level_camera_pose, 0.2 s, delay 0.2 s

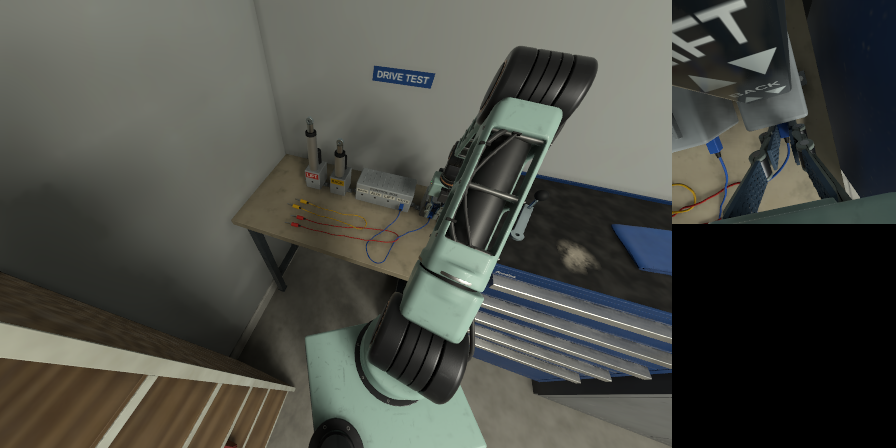R 366 655 557, 4 99 9, 93 0 -36, 15. Camera 713, 0 79 61, 100 0 0
R592664389504599509593500464015

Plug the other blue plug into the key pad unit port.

R593664394505599512594500465000
